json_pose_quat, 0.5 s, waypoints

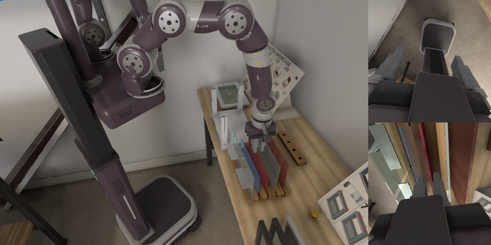R 320 -468 151, 0 0 -100, 85 -53 -1, 17. L 289 132 323, 0 0 -100, 0 -100 0, 94. Base. Camera -227 -806 813, 43 64 -64, 76 -63 -12
{"right": {"position": [0.320, -0.468, 0.151], "rotation": [0.002, -0.875, -0.483, 0.001], "gripper": 0.017}, "left": {"position": [0.289, 0.132, 0.323], "rotation": [0.001, -1.000, 0.000, 0.001], "gripper": 0.094}, "base": [0.000, 0.000, 0.000]}

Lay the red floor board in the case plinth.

{"right": {"position": [0.319, -0.467, 0.107], "rotation": [0.000, -0.876, -0.483, 0.001]}, "left": {"position": [0.289, 0.131, 0.323]}}
